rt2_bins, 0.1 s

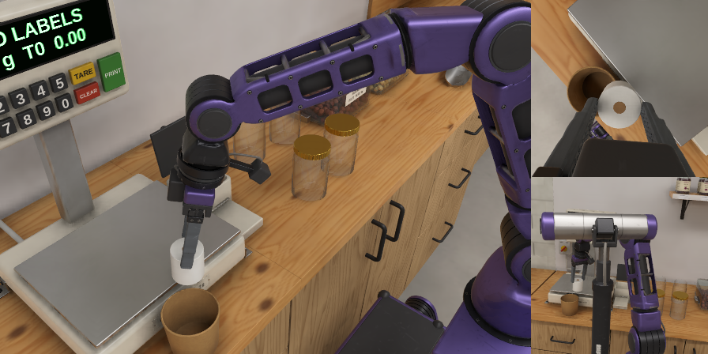R 437 361 1064, 16 15 -98, 71 -71 0, 51. Camera 14 691 1605, 50 -61 -61, -77 -64 0

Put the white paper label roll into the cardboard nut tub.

0 121 135 124 126 130 128 124
